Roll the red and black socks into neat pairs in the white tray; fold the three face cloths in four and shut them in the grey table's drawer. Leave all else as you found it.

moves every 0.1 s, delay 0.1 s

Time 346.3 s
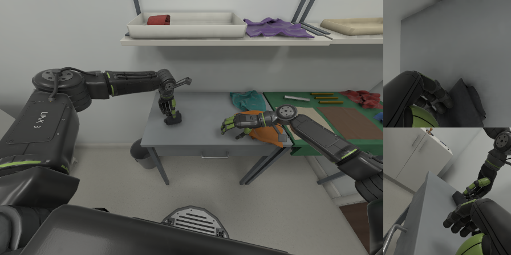C550 R547620339463593506408463516062t515508624i521585626m504585625r487586621l472588609e617579268 L476621374513595471539468413034t515478624i521428625m504428625r487428622l472426609e421546319 E510550

L501500495506500503500m500497500r500497500
L501500495507500503500t500505500i500495500m500496500r500495500l500495500
L502500495507500503500r500497500l500497500
L502500495506500503500t500505500i500495500m500495500r500496500l500496500
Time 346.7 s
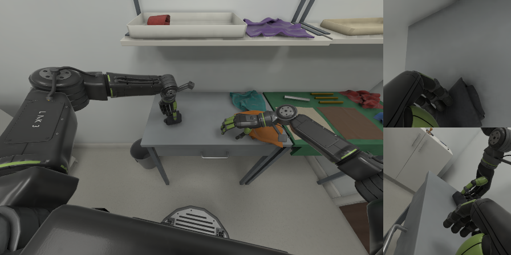C550 R547620339463593506408463516062t515508624i521585626m504585625r487586621l472588609e617579268 L477621372508598481540479411044t515483624i521424625m504424625r487423622l472421609e420545319 E510550

L502501495506500503500m500497500r500497500
L502501495507500503500t500504500i500496500m500496500r500496500l500496500e504495501
L502501495508500503500m500497500r500497500e504495501
L502502495509500504500t501503500i500497500m500497500r500497500l500497500e506499502
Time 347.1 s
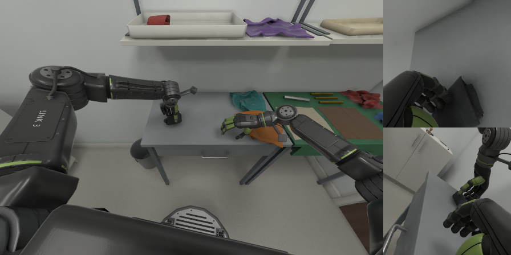C550 R547620339463593506408463516062t515508624i521585626m504585625r487586621l472588609e617579268 L478622371504599491541490409053t514487624i521419625m504419625r487419622l472416609e422544319 E510550

L501504495511500506500e508503503
L501505495514500507500t500502500i500498500m500498500r500498500l500498500
L501505496515500506500
L501505496515500506500t500503500i500498500m500497500r500497500l500498500
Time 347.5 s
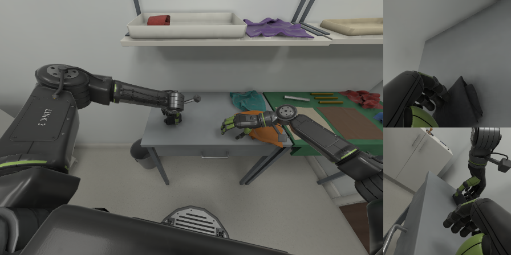C550 R547620339463593506408463516062t515508624i521585626m504585625r487586621l472588609e617580268 L478624370495600509540510409058t515489624i521417625m504417625r487416622l472413609e425546320 E510550

L501505496515500507500m500498500r500498500
L501506496513500506500i500498500m500498500r500498500l501499500
L501505497512500505500
L500504499509500504500t500499500i500501500m500501500r500501500l500502500
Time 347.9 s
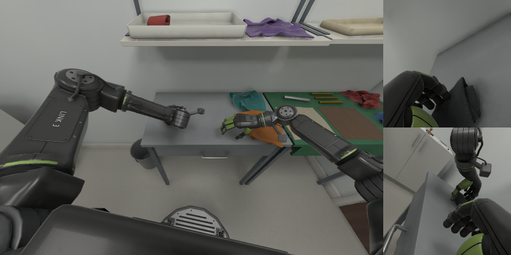C550 R547620339463593506408463516062t515508624i521585626m504585625r487586621l472588609e617580268 L478627370487595529539532413063t515492624i521415625m504414625r487414622l472412609e430550322 E510550

L499502500505500503500m500502500r500502500l500502500
L498500501503499501500t500497500m500501500r500506500l500506500
L498500502502500501500t500493500i500504500m500501500r500506500e503500501
L498500502502500501500t500491500i500505500m500501500l500504500e503500501
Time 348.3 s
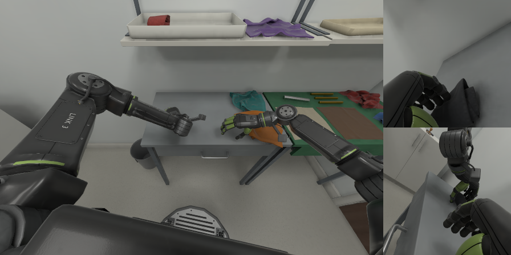C550 R547620339463593506408463516062t515508624i521585626m504585625r487586621l472588609e617579268 L478627370483592536538540416060t515490624i521416625m504416625r487418622l473416609e432551322 E510550

L498500502503500501500t500491500i500505500m500503500r500503500l500502500e504500501
L498500501503500501500t500493500i500504500m500504500r500503500l500503500
L499499501503500501500t500501500i500503500r500502500l500502500
L499500500502500501500t500500501i500504500m500505500r500503500l500503500
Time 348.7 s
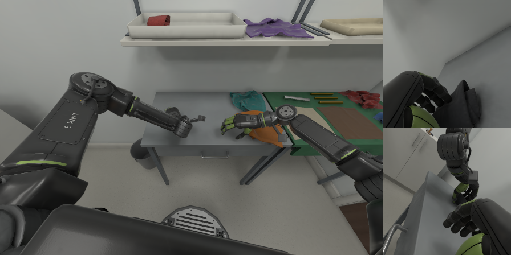C550 R547620339463593506408463516062t515508624i521585626m504585625r487586621l472588609e617580268 L477628371482590540537544418045t515480624i521421625m504419625r487422622l473420609e434551322 E510550

L499500500503500501500t500501500m500505500e501506500
L499500501503500501500t500497500i500504500m500505500r500504500l500504500e501508500
L498500501503500502500i500504500m500505500e501507500
L498500501503500502500i500501500m500501500r500504500l500504500
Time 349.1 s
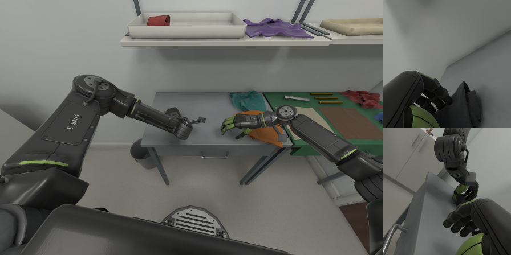C550 R547620339463593506408463516062t515508624i521585626m504585625r487586621l472588609e617580268 L477628372480588544536548420039t515480624i521426625m504425625r487426622l473424609e434553323 E510550

Lt500494499i500502500m500501500r500504500l500504500
Lt500491499i500503500m500501500r500504500
Ll500502500
Lt500494499i500504499m500503499r500502500l500502500
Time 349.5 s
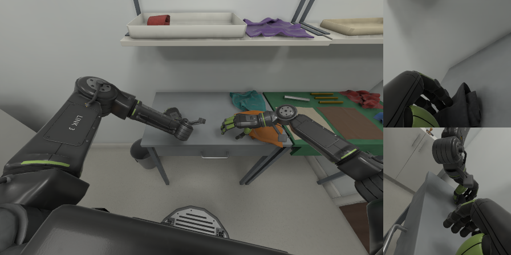C550 R547620339463593506408463516062t515508624i521585626m504585625r487586621l472588609e617579268 L477628372479587545535550421031t515474624i521429625m504426625r487430622l473428609e434554323 E510550

Lt500498500i500503500r500503500l500503500
Lt500501500i500502500m500502500l500503500
hold
L499498500496500498500r500502500l500502500
L498496501490500495500t500501500m500501500
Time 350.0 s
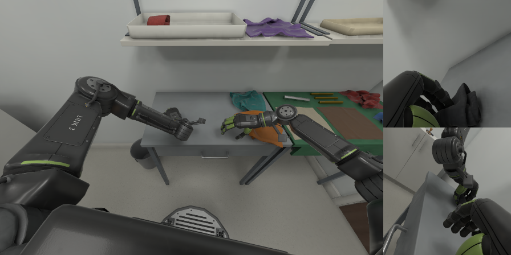C550 R547620339463593506408463516062t515508624i521585626m504585625r487586621l472588609e617580268 L477628372479587545535549420028t515472623i521431625m504428625r487433622l472431609e433554322 E510550

L498494502487500494500t500501501i500499500
L498494502486500494500t500501501
L498494503486500493500
L498494503486500493500i500501500l500501500
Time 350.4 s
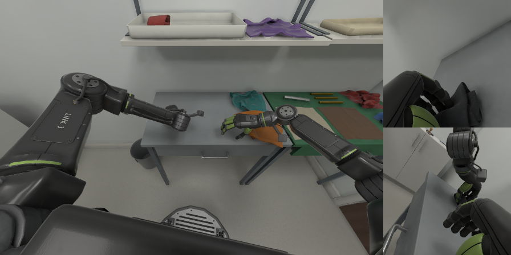C550 R547620339463593506408463516062t515508624i521585626m504585625r487586621l472588609e617580268 L477627373487595527539530413030t515474624i521430625m504429625r487434622l472432609e427550321 E510550

L498494503486500493500r500501500e491489497
L498495503486500493500e494492498
L497495503485500494500m500501500
L497496503485500494500
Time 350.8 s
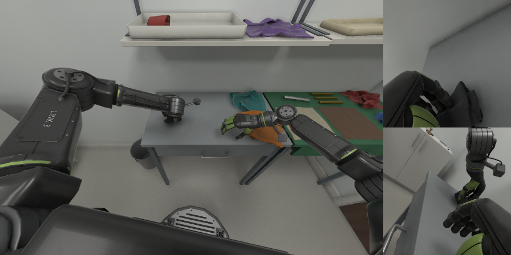C550 R547621339463593506408463516062t515508624i521585626m504585625r487586621l472588609e617580268 L477625374497600506541506409029t515474624i521431625m504429625r487435622l472433609e423547320 E510550

L498496503486500493500
L498497503486500493500
L497498504486500494500l500501500
L497497505486500494500
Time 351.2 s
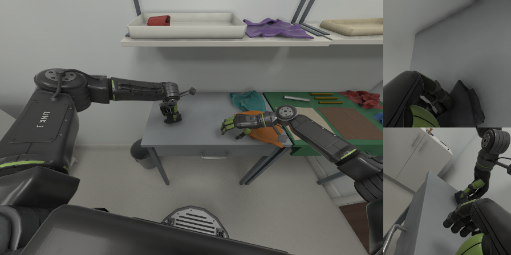C550 R547621339463593506408463516062t515508624i521585626m504585625r487586621l472588609e617580268 L476624374507598484540482410029t515474624i521431625m504430625r487435622l472433609e421547319 E510550

L497497505486500493500
L497498505486500493500
L497499505486500494500t500505500i500497500m500498500r500492500l500492500
L497499505486500494500
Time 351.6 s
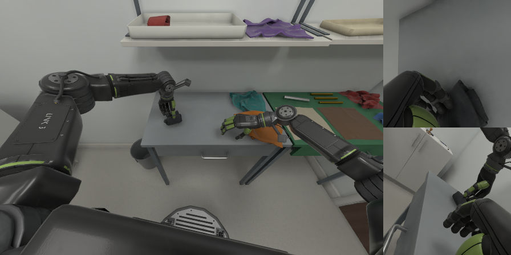C550 R547621339463593506408463516062t515508624i521585626m504585625r487586621l472588609e617580268 L475624376516592463538460417029t515474624i521431625m504430625r487435622l472434609e424550320 E510550

L497500504486500493500t500504500l500492500
L497500504486500493500
L497500504486500494500
L497500505486500494500
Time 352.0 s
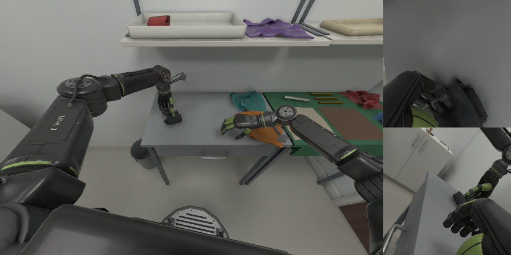C550 R547621339463593506408463516062t515508624i521585626m504585625r487586621l472588609e617580268 L475623378526577442532437429035t515479624i521429625m504428625r487428622l472425610e432556322 E510550

L497500505488500495500
L498500502490500496500
L498500500494500497500
L499499498
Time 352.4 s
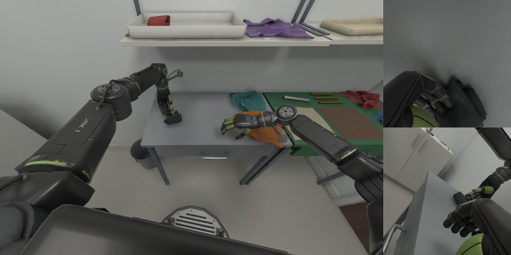C550 R547621339464593506408463516062t515508624i521585626m504585625r487586621l472588609e617580268 L474623379530566431527425440035t515479624i521429625m504428625r487427622l472425610e452561323 E510550

hold
hold
hold
hold
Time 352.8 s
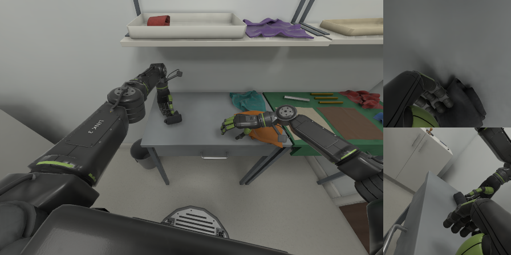C550 R547621339463593506408463516062t515508624i521585626m504585625r487586621l472588609e617580268 L474623379531566431527425440035t515479624i521429625m504428625r487427622l472425610e454561323 E510550

hold
L498499500504500502500l500501500e470498502
L497499502509500504500
L495499502510500504500
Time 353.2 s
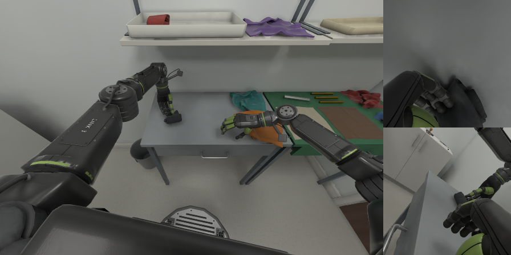C550 R547619339463593506408463516062t515508624i521585626m504585625r487586621l472588609e617579268 L473622380528571435529429435035t515479624i521429625m504428625r487427622l472425610e442558323 E510550

L497498504510500504500
L497499505510500504500
L497499506510500504500
L497499506510500504500t500496499i500501500r500505500l500505500
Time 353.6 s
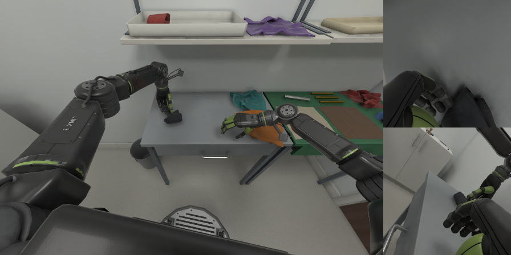C550 R547619339463593506408463516062t515508624i521585626m504585625r487586621l472588609e617579268 L472623383524581447533442426036t515479624i521428625m504428625r487427622l472426610e434555322 E510550

L497498505510500504500t501492499i500503500m500501500
L496497505511500505500t500497500i500501500m500500501
L496496505511500505500t500495499i500502500m500502500r500499500l501498500
L498497504508500504500t499504500i500499500m500501500r500497500
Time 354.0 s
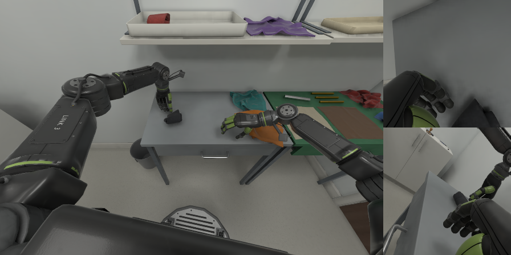C550 R547619339463593506408463516062t515508624i521585626m504585625r487586621l472588609e617579268 L470622387517590460537457418029t515474624i521430625m504429626r487432622l472430610e429553321 E510550

hold
L500499499501500500500t500504501
hold
L499499499
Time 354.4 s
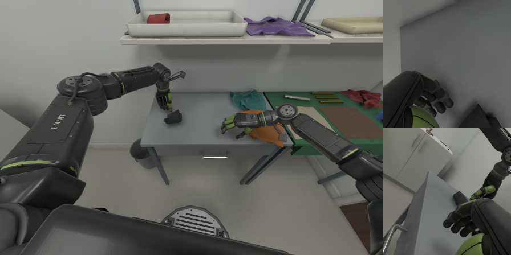C550 R547619339463593506408463516062t515508624i521585626m504585625r487586621l472588609e617579268 L470622387516592463537460416033t515477624i521429625m504429625r487429622l473428610e428552321 E510550

hold
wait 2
L500493497504501502500t500502500i500498500m500498500r500498500l500497500
L501488495507502503500t500504500i500496500m500496500r500495500l500495500e491487497
L501487493507504503500t500504500m500496500r500496500
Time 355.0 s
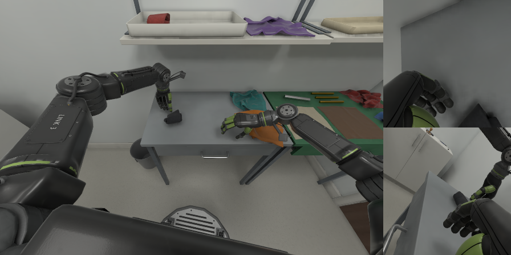C550 R547619339463593506408463516062t515508624i521585626m504585625r487586621l472588609e617579268 L470620387513594468537465414036t515478624i521428625m504428625r487427622l473425610e426549320 E510550

L501489493506505503500t500505500i500495500m500495500r500495500l500495500
L501490494506506502500t500504500
L502492494506506502500t500505500i500495500m500495500r500495500l500496500
L501493494506506502500m500497500r500497500
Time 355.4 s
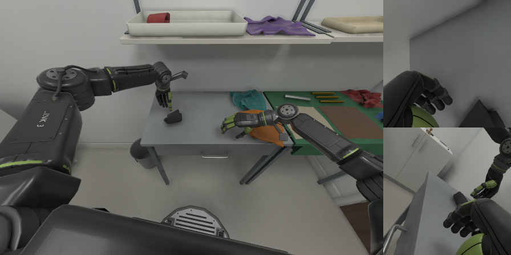C550 R547619339463593506408463516062t515508624i521585626m504585625r487586621l472588609e617579268 L471616385508596475531474409045t515483624i521423625m504423625r487423622l473420610e422545319 E510550

L502493494505507501500t500505500i500496500m500496500r500496500l500496500
L502493494505508501500r500497500
L502494494505509501500t500505500i500496500m500496500r500495500l500495499
L502495493505509501500r500497500
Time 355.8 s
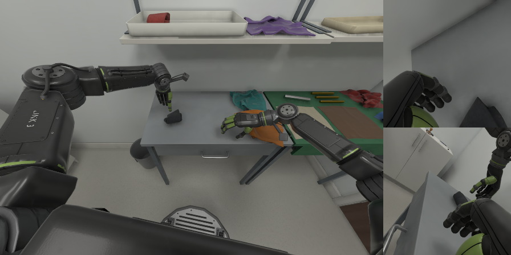C550 R547619339463593506408463516062t515508624i521585626m504585625r487586621l472588609e617579268 L472614383504598482522482404054t515488624i521419625m504419625r487418622l473416610e418544317 E510550

L501496493505510501500t500504500i500495500m500495500r500496500l500496500
L502496494505511501500i500497500
L501495494505512500500t500504500i500496500m500495500r500496500l500497500
L502495494505512500500i500497500m500497500r500497500
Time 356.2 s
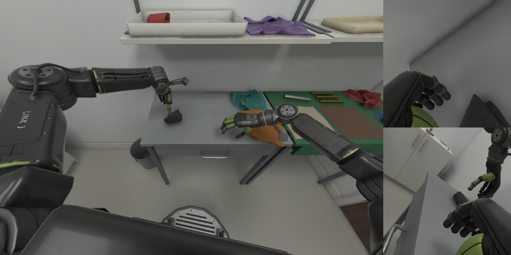C550 R547619339463593506408463516062t515508624i521585626m504585625r487586621l472588609e617579268 L472612381500599489506489401063t515492624i521414625m504414625r487414622l472411609e413543315 E510550

L502496494504512500500t500505500i500496500m500496500r500495500l500496499e491497495
L502496494504513500500i500497500
L502496494504514499500t500505500i500496500m500496500r500495500l500496498
L501498494503514499500i500497500r500497500
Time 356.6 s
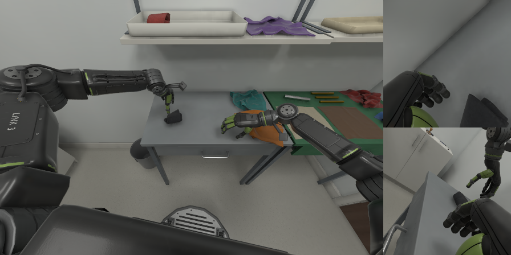C550 R547619339463593506408463516062t515508624i521585626m504585625r487586621l472588609e617579268 L473611379499600496487496401072t515497625i521410625m504410625r487409622l472408608e408543313 E510550

L501498495503514499500t500504500i500495500m500495500r500496500l500496499
L501498495503515499500i500497500m500497500l500499500
L501498495502515499500t500504500i500496500m500496500r500496500l500499500
L501499495501515499500l500498499
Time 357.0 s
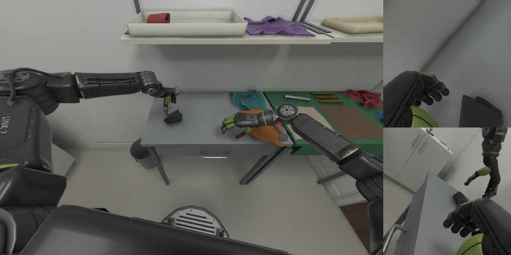C550 R547619339463593506408463516062t515508624i521585626m504585625r487586621l472588609e617579268 L474611378500600501466501406081t514501624i521405625m504405625r487405622l472404607e404544310 E510550

L501499495502515499500t501504500i500496500m500496500r500496500l500496498
L500499496502515499500e496498497
L500499496501516499500t500503500i500497500m500497500r500497500l499495498e496499497
L501499496501516499500m500498500
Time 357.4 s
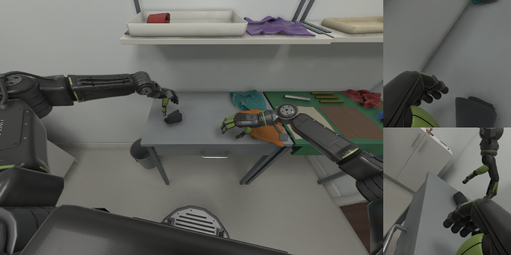C550 R547619339463593506408463516062t515508624i521585626m504585625r487586621l472588609e617579268 L474611376501600503445503416090t515506624i521401625m504401625r487400622l473403606e401544308 E510550

L501500496501515500500t500503500i500497500m500497500r500497500l499496498
L500500496501515500500i500498500l500498499
L500499496501516499500t500502500i500498500m500497500r500497500l500498499
L500500496501516499500t500502500
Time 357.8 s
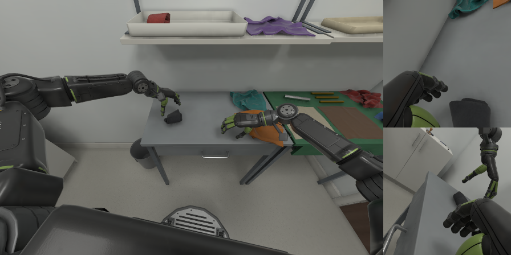C550 R547619339463593506408463516062t515508624i521585626m504585625r487586621l472588609e617579268 L474611375503600503428504431096t515508624i521397625m504398625r487397622l472398604e400547307 E510550

L501500497501516500500t500502499i500498499m500497500r500497500l500498499
L501501497500516500500
L501501497500516500500t500503499i500498499m500497500r501498500l500498499
L500501497500516500500
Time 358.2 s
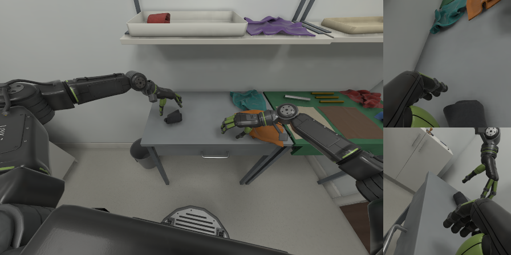C550 R547619339463593506408463516062t515508624i521585626m504585625r487586621l472588609e617579268 L475612374505600503413505450096t515510623i521399626m504395625r487394622l472396603e401551308 E510550

L500500497501515500500r500499500
L500500498501509500500
L500499499500503500500
hold
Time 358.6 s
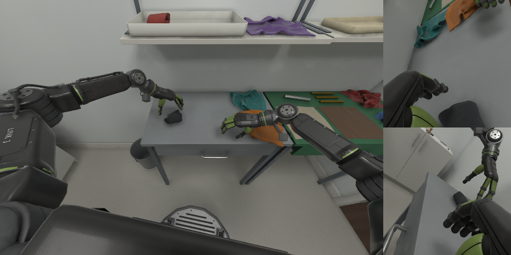C550 R547619339463593506408463516062t515508624i521585626m504585625r487586621l472588609e617579268 L475612373505600502406506466096t515512623i521399626m504394625r487393622l472396602e402554309 E510550

hold
hold
L500499499
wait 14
L496502500501503497500t500499501i500496499m500501500r500501500l500501500
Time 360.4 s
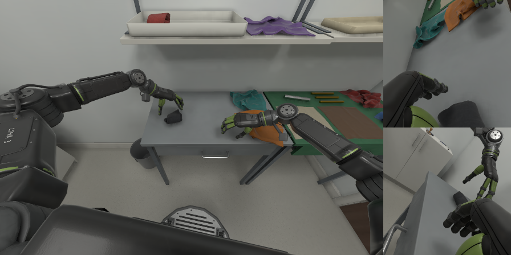C550 R547619339463593506408463516062t515508624i521585626m504585625r487586621l472588609e617579268 L475612373505600502406506466096t515512623i521399626m504394625r487393622l472396602e402554309 E510550

L493506501502506494500
L491508501502507493500
L493508501502506494500e499511498
L495509501502505495500e500510498
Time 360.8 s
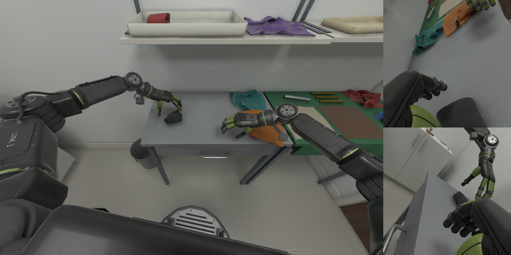C550 R547619339464593506408463516062t515508624i521585626m504585625r487586621l472588609e618579268 L472616374514599504404515475096t515512623i521395624m504394625r487394622l472397602e400559307 E510550

L496509500501504496500e501509499
L498510499
L500509499500501499500
L500510499
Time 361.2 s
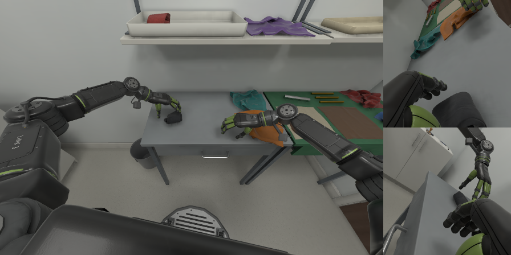C550 R547619339463593506408463516062t515508624i521585626m504585625r487586621l472588609e617579268 L471620374519598504404519479096t515511623i521395624m504394625r487394622l472397602e401562307 E510550

L500510499
L500510499
L500509500l500499500
L502508500500500501500
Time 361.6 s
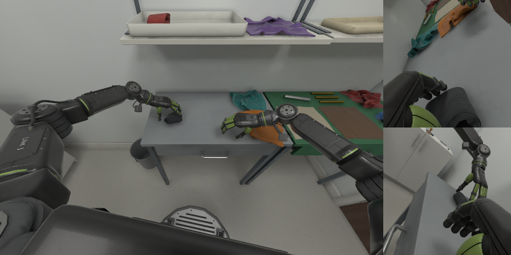C550 R547619339463593506408463516062t515508624i521585626m504585625r487586621l472588609e617579268 L471625374519598504404519479096t515511623i521395624m504394625r487394622l472396602e402565307 E510550

L504507500500500502500
L507505500500500504500
L510502501499500505500
L509502501498500508500
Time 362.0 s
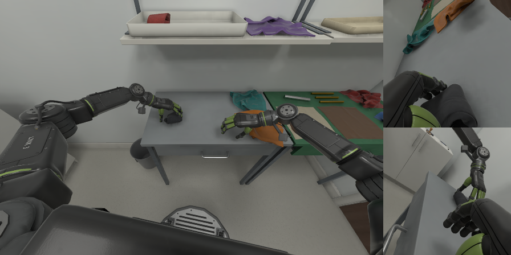C550 R547619339464593506408463516062t515508624i521585626m504585625r487586621l472588609e617579268 L474628375514599503403514479096t515511623i521395624m504394625r487394622l472396602e405565309 E510550

L506503500498500510500
L503501500499500507500
hold
hold
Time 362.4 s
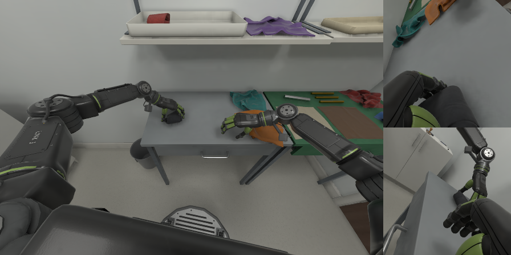C550 R547619339463593506408463516062t515508624i521585626m504585625r487586621l472588609e617579268 L475629375504600501402504478096t515511623i521395624m504394625r487394622l472396602e408563312 E510550

hold
L500499499
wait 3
Lt500498501i500502501m500502500r500502500l500502501
Lt500493502m500501500r500506500l501505503
Lt500497501i500504501m500504500r500504500l500503502
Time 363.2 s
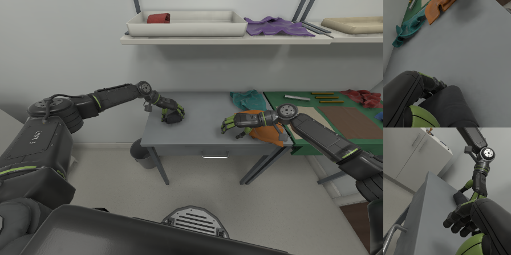C550 R547619339463593506408463516062t515508624i521585626m504585625r487586621l472588609e617579268 L475629375504600501402504479096t515509624i521396625m504396625r487396622l472398603e408563312 E510550

Lt500496501m500501500r500505500l500504502
Lt500493501i500505501m500502500r500504500
L499498498t500491502m500502500
Li500503501l500501501
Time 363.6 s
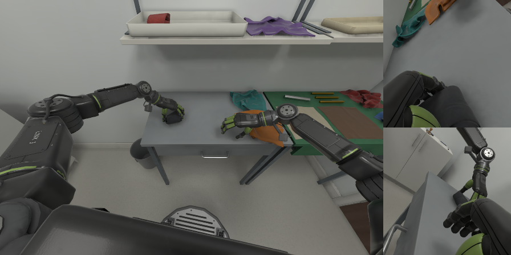C550 R547619339463593506408463516062t515508624i521585626m504585625r487586621l472588609e617579268 L475629375504600501402504479087t515501626i521402626m504398625r487402622l472402605e408563312 E510550

Lt500496500i500502500m500502500r500502500
L499499499500500499500
Li500501500
Lt500498500i500502500m500502500r500502500l500501500
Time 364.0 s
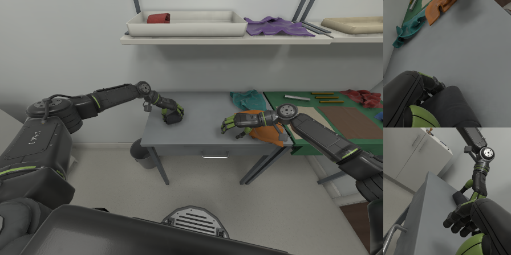C550 R547619339463593506408463516062t515508624i521585626m504585625r487586621l472588609e617579268 L475629375505600501402505479080t515497626i521404626m504400625r487404622l472404606e408563312 E510550

hold
Lm500502500
Lt500498500i500501500m500502500r500501500l500499500
L499499499i500501500r500501500
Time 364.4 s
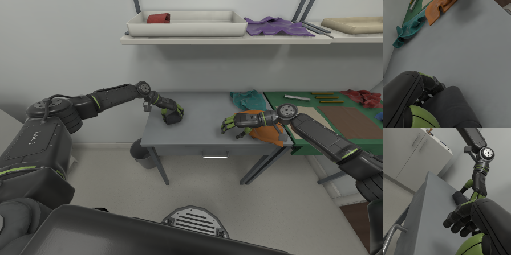C550 R547619339463593506408463516062t515508624i521585626m504585625r487586621l472588609e617579268 L475629375505600501402505479076t515495626i521406626m504402625r487405622l473407608e408563312 E510550

L499498499501500499500
Li500501500m500501500r500502500
Lt500499500i500501500
L499499499m500501500
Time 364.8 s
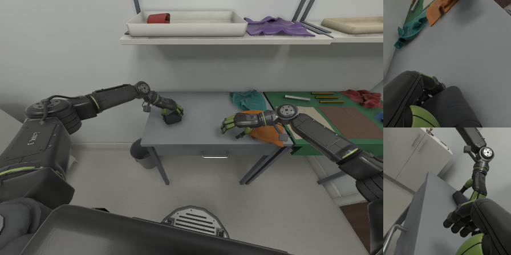C550 R547619339463593506408463516062t515508624i521585626m504585625r487586621l472588609e617579268 L475629375506600502403506479074t515494626i521407626m504403625r488407622l473406607e407563311 E510550

L499499499500500499500i500501500l500501500
Lm500501500
Lt500499499r500501500
hold
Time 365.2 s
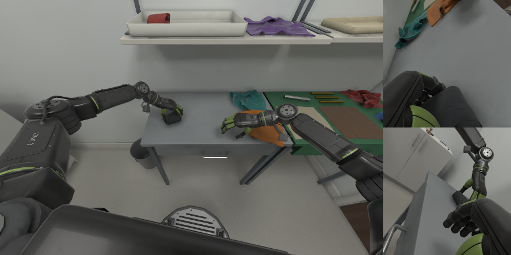C550 R547619339463593506408463516062t515508624i521585626m504585625r487586621l472588609e617579268 L474629375507600502403507479072t515493626i521408626m504404625r488407622l473407607e407564311 E510550

Lt500499500i500501500m500501500l500500501
Lt500497500i500503500m500503500r500503500l500502501
hold
Ll500502501
